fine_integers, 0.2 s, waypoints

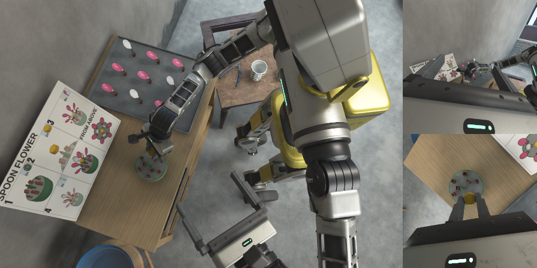R 495 30 150, 34 19 -92, 49 -87 0, 27. L 332 233 578, 43 -89 -17, -90 -40 -19, 110. Base. Camera 356 283 1113, -4 -29 -96, -99 12 0
49455,3033,15015,-28852,-7553,-5788,2690,33239,23345,57814,16118,-12453,15409,11000,0,0,0

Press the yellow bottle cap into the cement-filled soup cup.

50966,5449,15413,-28628,-7874,-5792,119,33221,23352,57822,16107,-12452,15410,11000,-1,0,1
